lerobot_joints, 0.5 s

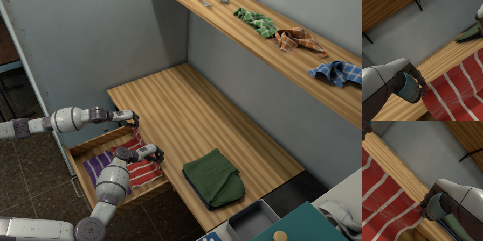R joints 87 27 -81 82 3 -60 68, 942 -72 866, 45 -19 -87, 89 11 44, 0, tips 18 53 153, 30 64 155, 7 64 156. L joints 62 32 -36 83 21 -41 27, 945 230 872, 43 -5 -90, -89 13 -44, 0, tips 22 -54 151, 31 -69 154, 5 -64 152. Torso joints 471. Base. Camera 482 -986 2212, 39 59 -71, 85 -53 2
{"right_j1.pos": 87.0, "right_j2.pos": 27.4, "right_j3.pos": -80.8, "right_j4.pos": 82.5, "right_j5.pos": 2.8, "right_j6.pos": -60.1, "right_j7.pos": 68.5, "right_grip.pos": 0, "right_thumb_x.pos": 17.9, "right_thumb_y.pos": 52.8, "right_thumb_z.pos": 153.2, "right_index_x.pos": 29.9, "right_index_y.pos": 63.6, "right_index_z.pos": 155.2, "right_middle_x.pos": 6.9, "right_middle_y.pos": 64.2, "right_middle_z.pos": 155.5, "left_j1.pos": 62.5, "left_j2.pos": 32.5, "left_j3.pos": -36.4, "left_j4.pos": 83.5, "left_j5.pos": 20.8, "left_j6.pos": -41.3, "left_j7.pos": 27.4, "left_grip.pos": 0, "left_thumb_x.pos": 21.6, "left_thumb_y.pos": -54.2, "left_thumb_z.pos": 150.7, "left_index_x.pos": 31.3, "left_index_y.pos": -68.7, "left_index_z.pos": 153.9, "left_middle_x.pos": 5.5, "left_middle_y.pos": -64.4, "left_middle_z.pos": 151.8, "t1.pos": 471.3, "forward.pos": 0.0, "left.pos": 0.0, "turn_left.pos": 0.0}

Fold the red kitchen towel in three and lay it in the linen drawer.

{"right_j1.pos": 83.1, "right_j2.pos": 29.0, "right_j3.pos": -81.1, "right_j4.pos": 86.6, "right_j5.pos": -2.6, "right_j6.pos": -61.8, "right_j7.pos": 72.0, "right_grip.pos": 0, "right_thumb_x.pos": 24.7, "right_thumb_y.pos": 84.2, "right_thumb_z.pos": 139.4, "right_index_x.pos": 28.4, "right_index_y.pos": 41.6, "right_index_z.pos": 145.4, "right_middle_x.pos": 7.1, "right_middle_y.pos": 51.0, "right_middle_z.pos": 148.5, "left_j1.pos": 56.4, "left_j2.pos": 33.3, "left_j3.pos": -34.6, "left_j4.pos": 87.8, "left_j5.pos": 16.0, "left_j6.pos": -39.4, "left_j7.pos": 30.2, "left_grip.pos": 0, "left_thumb_x.pos": 24.8, "left_thumb_y.pos": -75.9, "left_thumb_z.pos": 140.6, "left_index_x.pos": 29.4, "left_index_y.pos": -51.4, "left_index_z.pos": 146.6, "left_middle_x.pos": 6.1, "left_middle_y.pos": -60.8, "left_middle_z.pos": 150.1, "t1.pos": 471.4, "forward.pos": 0.1, "left.pos": 0.1, "turn_left.pos": 0.0}
